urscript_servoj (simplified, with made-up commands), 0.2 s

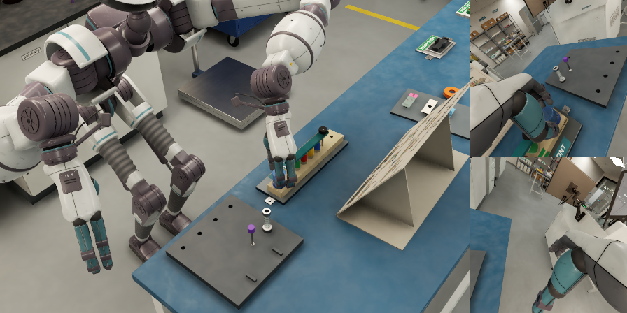R joints 125 74 -54 100 -114 101 -134, 703 -564 296, 0 1 -100, 86 -50 -1, 119, tips 21 -14 152, 30 130 154, 6 130 155. L joints 140 35 -102 111 71 -58 55, 733 -40 76, -1 -2 -100, -86 50 0, 48, tips 24 -23 153, 34 -91 155, 9 -93 154. Torso joints 291. Base. Camera 1399 -837 1116, -53 51 -68, 74 67 -7
right: servoj([2.1786, 1.2953, -0.9485, 1.7476, -1.9914, 1.7590, -2.3406])
right: rq_move(0)
right: set_thumb([0.021, -0.014, 0.152])
right: set_index([0.030, 0.130, 0.154])
right: set_middle([0.006, 0.130, 0.155])
left: servoj([2.4519, 0.6058, -1.7722, 1.9460, 1.2417, -1.0057, 0.9652])
left: rq_move(152)
left: set_thumb([0.024, -0.023, 0.153])
left: set_index([0.034, -0.091, 0.155])
left: set_middle([0.009, -0.093, 0.154])
set_torso([0.291])
set_base([0.000, 0.000, 0.0000])

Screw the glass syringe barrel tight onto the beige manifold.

left: servoj([2.4553, 0.6053, -1.7692, 1.9457, 1.2465, -1.0098, 0.9643])
left: rq_move(164)
left: set_thumb([0.022, -0.029, 0.153])
left: set_index([0.034, -0.087, 0.155])
left: set_middle([0.010, -0.089, 0.154])
set_base([0.000, 0.000, 0.0007])
